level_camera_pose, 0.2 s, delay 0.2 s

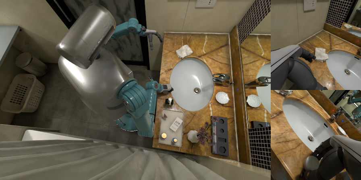R 99 1065 371, 1 100 3, 99 -1 11, 40, tips 15 17 124, 21 71 125, 4 72 125. L 43 849 654, 39 70 -60, -66 -25 -71, 96, tips 15 12 123, 21 -106 124, 4 -106 125. Base. Camera 1880, -13 93 34, 99 13 0
R525766343501600503599499511040t500500500i500500500m500500500 L511712413539570440434475429096t500500500i500500500m500500500 B500500500

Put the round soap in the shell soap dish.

R533759341501600503600499508025t501515498i500491498m500495499
